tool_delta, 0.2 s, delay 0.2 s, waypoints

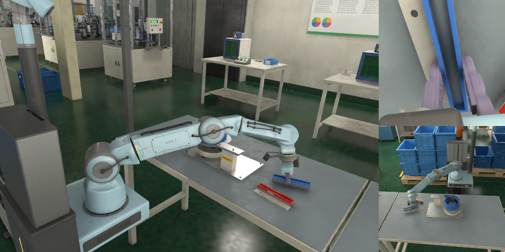R 448 624 985, 19 98 -9, -38 -1 -92, 22. Base. Camera 661, 1 38 93, 100 -4 0

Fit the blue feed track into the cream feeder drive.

R455493427507490414478 B500501500
